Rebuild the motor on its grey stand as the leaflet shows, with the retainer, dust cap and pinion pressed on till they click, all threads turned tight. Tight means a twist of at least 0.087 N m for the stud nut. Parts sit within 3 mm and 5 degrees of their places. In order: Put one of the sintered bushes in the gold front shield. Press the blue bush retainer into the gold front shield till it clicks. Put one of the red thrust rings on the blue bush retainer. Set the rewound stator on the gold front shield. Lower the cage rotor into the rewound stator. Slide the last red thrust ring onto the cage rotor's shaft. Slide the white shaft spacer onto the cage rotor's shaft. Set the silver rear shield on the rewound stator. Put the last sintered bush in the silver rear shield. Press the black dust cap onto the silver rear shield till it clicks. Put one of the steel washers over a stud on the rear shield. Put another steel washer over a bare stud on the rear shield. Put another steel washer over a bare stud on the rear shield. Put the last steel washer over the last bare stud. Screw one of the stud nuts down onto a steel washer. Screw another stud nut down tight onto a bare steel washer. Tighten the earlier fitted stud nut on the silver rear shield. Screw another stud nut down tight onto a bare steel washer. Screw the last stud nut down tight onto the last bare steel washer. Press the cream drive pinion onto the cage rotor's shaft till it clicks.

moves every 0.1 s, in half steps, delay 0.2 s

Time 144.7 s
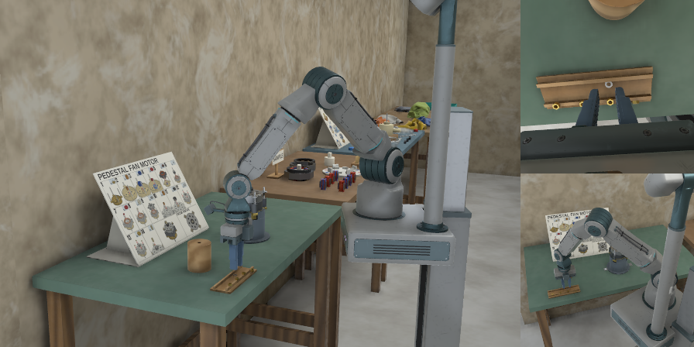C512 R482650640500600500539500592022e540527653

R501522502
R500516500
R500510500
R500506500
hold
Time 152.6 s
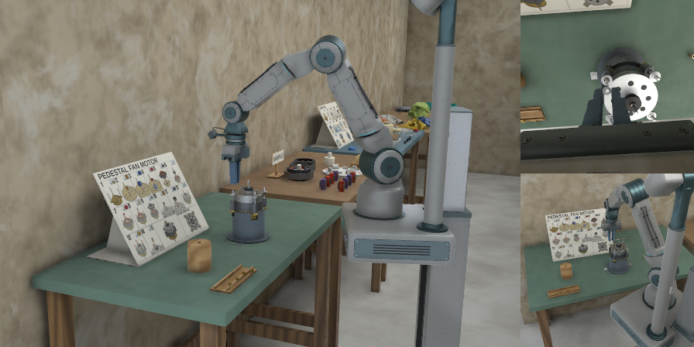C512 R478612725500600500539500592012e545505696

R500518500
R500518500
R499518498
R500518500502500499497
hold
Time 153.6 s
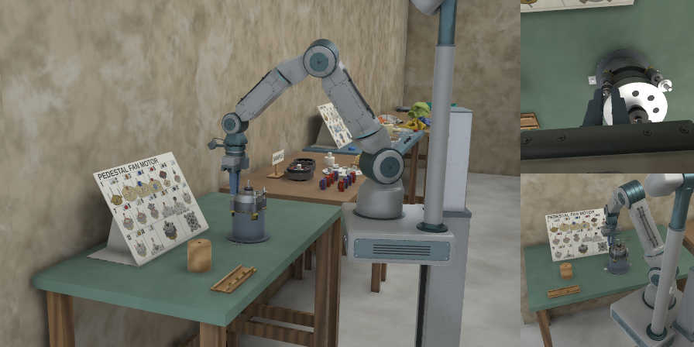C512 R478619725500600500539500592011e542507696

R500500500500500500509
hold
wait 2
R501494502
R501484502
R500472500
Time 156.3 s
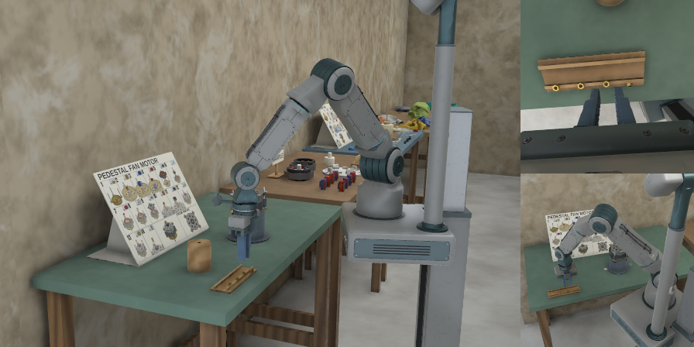C512 R487646638500600501538499592020e545522654

hold
hold
R501516502
R501534502
R501540502
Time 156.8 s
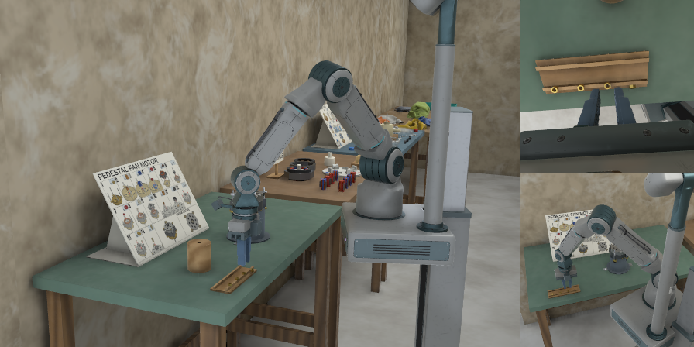C512 R487647638500600500538500592020e544523654

R500534500
R500518500
hold
R500500500
hold
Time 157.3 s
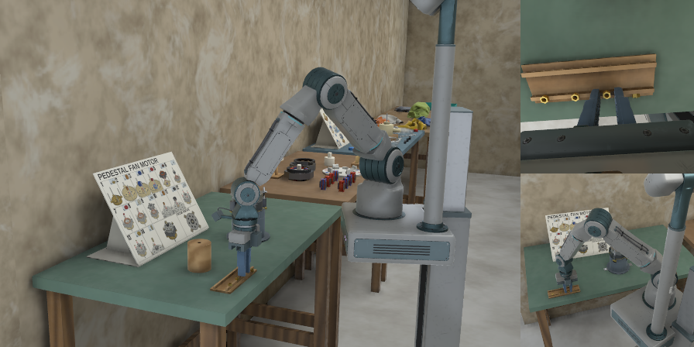C512 R487654638500600500538500592020e540527652

R500500500500502500489
hold
hold
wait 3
R501484502
R501464504500496500500
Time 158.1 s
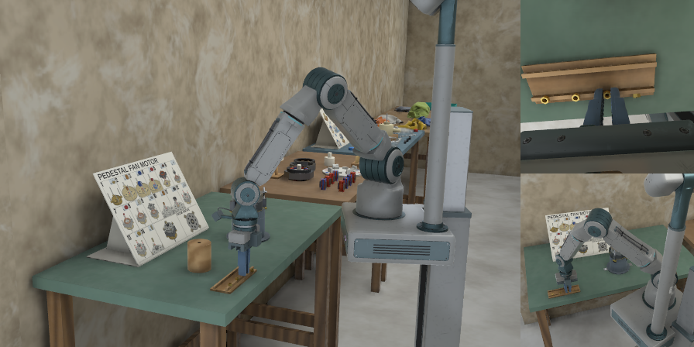C512 R487654638500600500539500592010e541527652

R502440520500478500500
R503424541500458500500
R503420568500432500500
R506428589502412499500e520442586
R506438597502402499500e518448589
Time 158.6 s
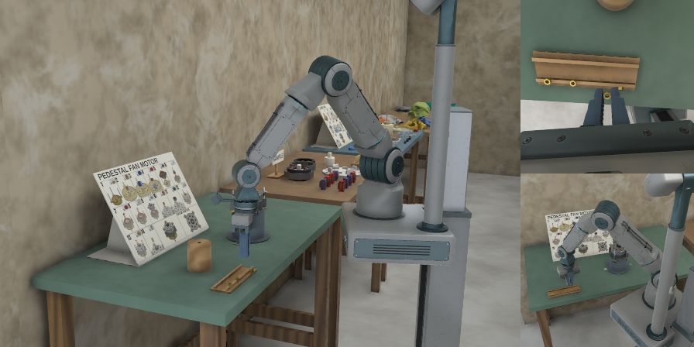C512 R488639646499600500510500599010e545515663

R506444597502400499500e520456586
R507450599502400499500e520462582
R509454598502400499500
R508458596502400499500
R506460597502400499500
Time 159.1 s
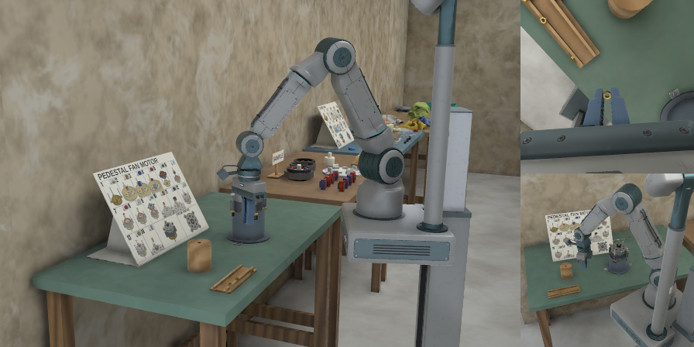C512 R490624672500600500428500569010e551503686

R506462597502400499500
R506464597502400499500
R508468596502400499500
R508470596502400499500
R507472592502404499500
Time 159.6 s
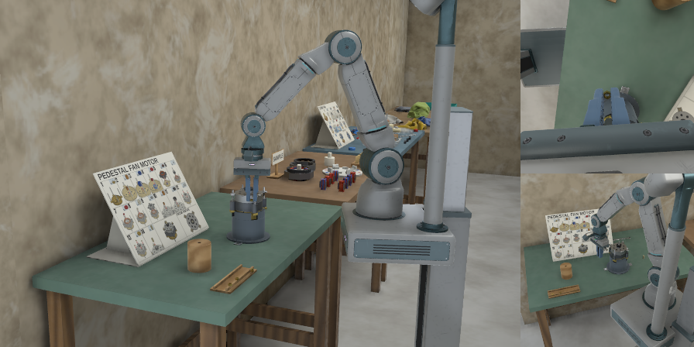C512 R493615697500600500401500485010e559498701

R506476584502412499500
R505486568502428499500
R503496549501446502500
R502500527500470500500
R501500510
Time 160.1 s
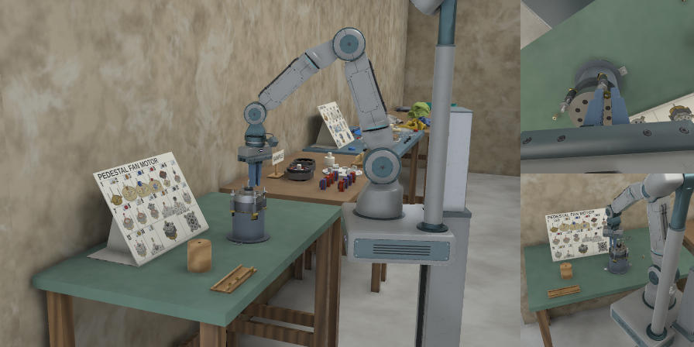C512 R494610716500600500435500424010e563497708

hold
hold
R498514501
R498526501
R498528501
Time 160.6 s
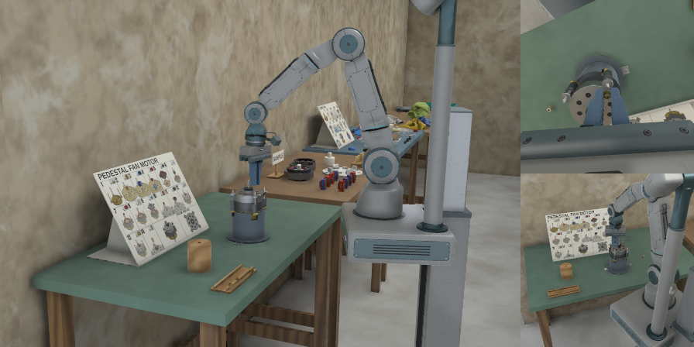C512 R495611718500600500439500421010e562497709

R501520502
R501516502501500502500
R500516500
R499514498
R500512500
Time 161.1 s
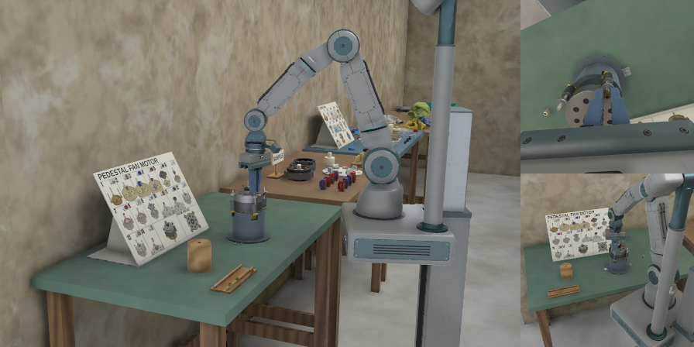C512 R494616718500600500439500421010e559499710

hold
hold
R500502500500506500500
R500502500500540500500
R500502500500574500500
